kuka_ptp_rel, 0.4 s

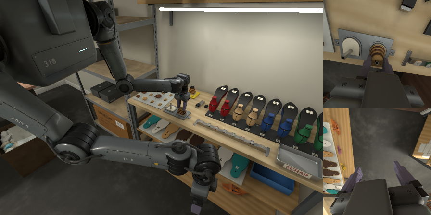R joints 31 -8 -14 56 1 -88 16, 584 -90 115, 0 0 -100, 0 -100 0, 94. L joints 3 3 23 88 48 -92 3, 372 464 72, 0 0 -100, 96 -27 0, 34. Torso joints 614. Base. Camera 577 -374 699, -32 75 -59, 93 36 -4

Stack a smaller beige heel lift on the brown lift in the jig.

L: PTP_REL {A1 0.14, A2 -0.11, A3 0.24, A4 -0.22, A5 -0.13, A6 0.16, A7 -0.13}
L: GRIP(44.6)
